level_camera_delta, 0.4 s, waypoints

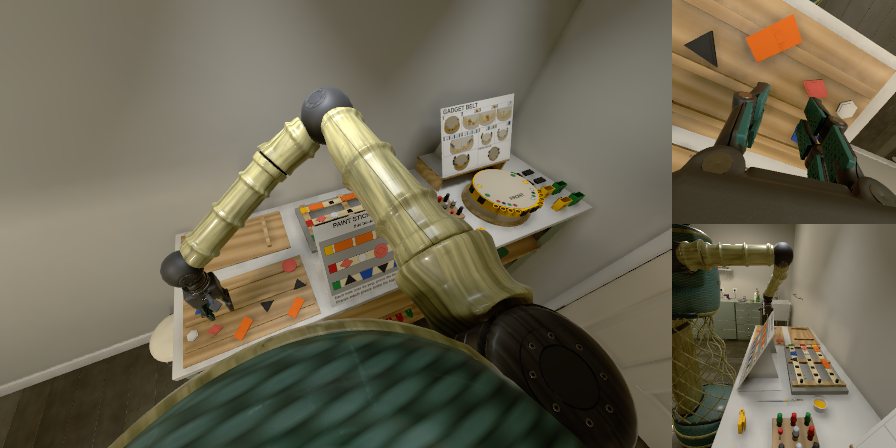R -359 732 286, 0 100 -1, -86 0 -52, 44. Base. Head -27 50. Camera 819, 0 76 65, 100 0 0

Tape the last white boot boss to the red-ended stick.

R397502452503517501500 B500500500
